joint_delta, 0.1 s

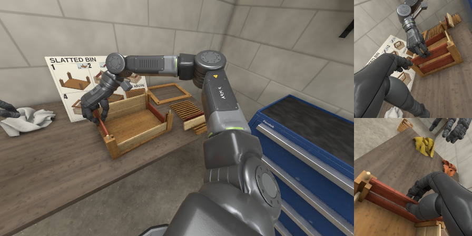R joints -52 130 58 88 141 -54 -55, 543 -202 127, 2 6 -100, 27 96 6, 3, tips 15 38 124, 24 56 125, 5 57 124, -10 43 56, -22 42 51. L joints 88 21 -45 69 105 -82 -43, 578 21 213, 1 -35 -94, -2 94 -35, 96, tips 15 12 123, 21 -106 124, 4 -106 125, -13 -107 122, -28 -104 102. Torso joints 184. Base. Head -54 36. Camera 126 -72 475, 37 -66 -65, -80 -58 13

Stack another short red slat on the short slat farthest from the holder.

R494498498503498506498497t504522491i497490496m500489495r500499500l500500500 L500500500501500500500500 B500500500 E501500
